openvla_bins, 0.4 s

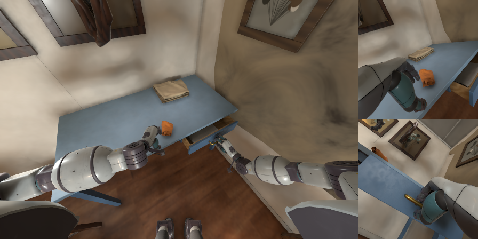R 298 175 952, -37 -16 91, -28 -92 -28, 14, tips 21 41 153, 30 75 154, 6 75 154. L -122 119 709, 18 40 90, 11 90 -43, 62, tips 21 -17 153, 30 -99 154, 6 -99 154. Base. Head 0 50. Camera 1545, 0 -64 -77

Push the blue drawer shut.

123 117 131 130 128 128 34 129 127 128 128 128 128 127 128 128 128 128 128 128 128 128 135 128 128 128 128 128 128 128 128 128 128 128 128 128 128
